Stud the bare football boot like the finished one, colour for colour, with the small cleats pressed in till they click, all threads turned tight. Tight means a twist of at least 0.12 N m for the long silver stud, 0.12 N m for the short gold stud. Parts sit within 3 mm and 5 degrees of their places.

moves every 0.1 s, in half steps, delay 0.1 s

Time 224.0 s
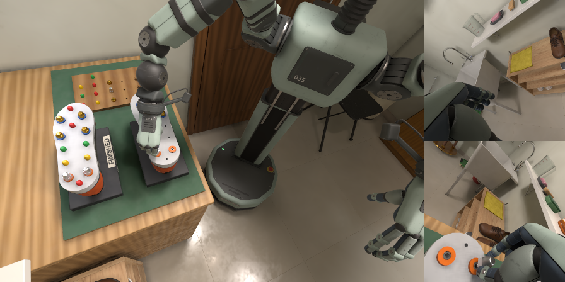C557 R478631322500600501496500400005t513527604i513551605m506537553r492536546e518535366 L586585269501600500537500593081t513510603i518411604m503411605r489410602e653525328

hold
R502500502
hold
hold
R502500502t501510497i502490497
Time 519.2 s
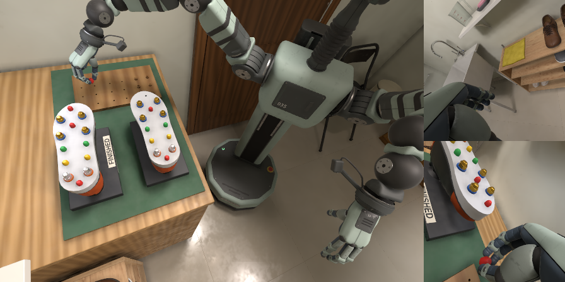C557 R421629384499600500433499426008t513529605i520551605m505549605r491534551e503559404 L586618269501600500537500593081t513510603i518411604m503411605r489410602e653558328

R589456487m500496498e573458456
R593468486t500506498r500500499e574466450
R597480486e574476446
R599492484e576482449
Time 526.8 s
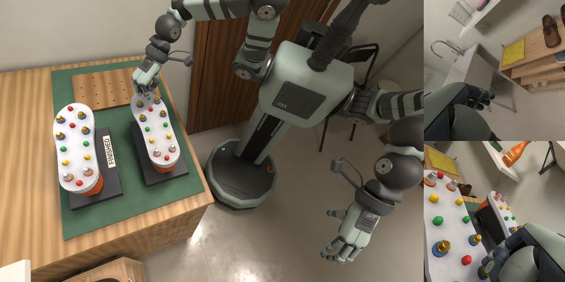C557 R468624359496599490439490421000t518537568i515540604m505537563r491534556e541550381 L586618269501600500537500593081t513510603i518411604m503411605r489410602e652558328

R544498406490492503500
R542500406488492503500
R540498404488492503500
R540498406488492503500e533512481
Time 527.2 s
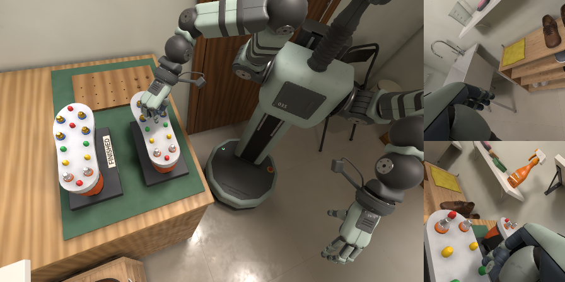C557 R478624337495598482445483418000t518537568i515540604m505537563r491534556e550554373 L586618269501600500537500593081t513510603i518411604m503411605r489410602e652558328

R541500408488492503500e524500500
R532506427488492503500e506496505
R524516450488492503500e494502497
R512522475490492501500e483506489
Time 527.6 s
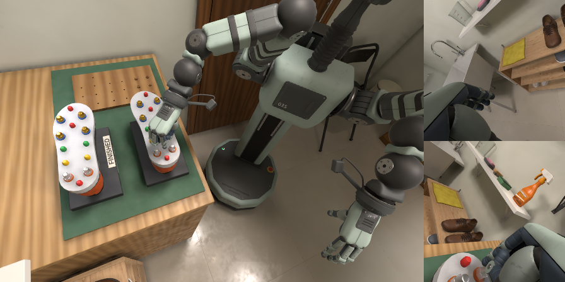C557 R485627320495596473451474417000t518537568i515540604m505537563r491534556e552554373 L586618269501600500537500593081t513510603i518411604m503411605r489410602e653558328

R503524494492494501500
R500516502494496500500
hold
hold
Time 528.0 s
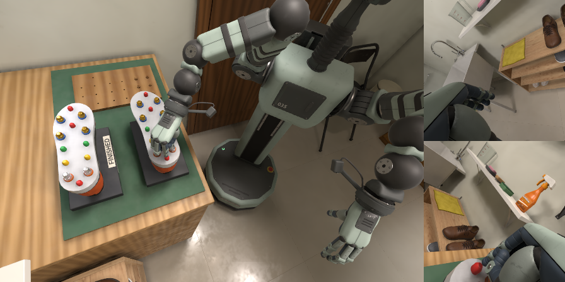C557 R485630319496595470453471417000t518537568i515540604m505537563r491534556e549554372 L586618269501600500537500593081t513510603i518411604m503411605r489410602e653558328

hold
R502502502
R502506502
R502510502
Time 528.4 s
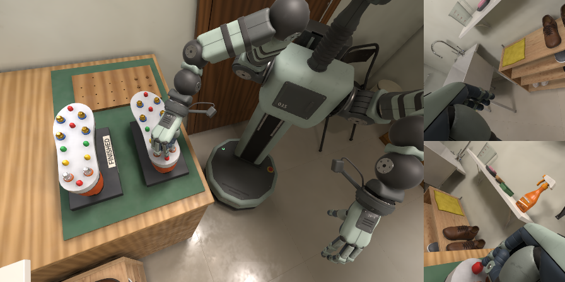C557 R485631319495595470453471417000t518537568i515540604m505537563r491534556e549555372 L586618269501600500537500593081t513510603i518411604m503411605r489410602e653558328

R502514502
R502520502
R500526502
R500530502
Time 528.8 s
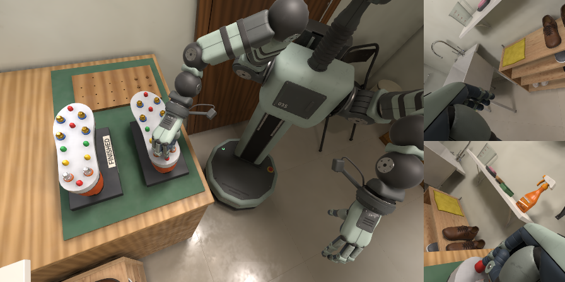C557 R485632319495595469453470417000t518537568i514540605m505537563r491534556e548555371 L586618269500600500537500593081t513510603i518411604m503411605r489410602e652558327

R500534502
R500534502
R500534502
hold
Ri500501500
